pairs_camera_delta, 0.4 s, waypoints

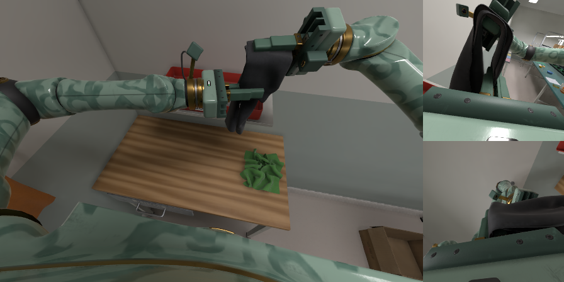R 89 -173 302, -100 7 -5, -3 25 97, 5. L 101 -111 358, 100 -5 4, 6 81 -59, 4. Base. Head 11 54. Camera 1555, 0 -58 -81

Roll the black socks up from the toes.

R: position x=-1 y=+0 z=+2 rotation rx=-2.6 ry=+0.2 rz=-0.2 grip=+1 | L: grip=+2 | base forward=+0 left=+0 turn_left=+0.0
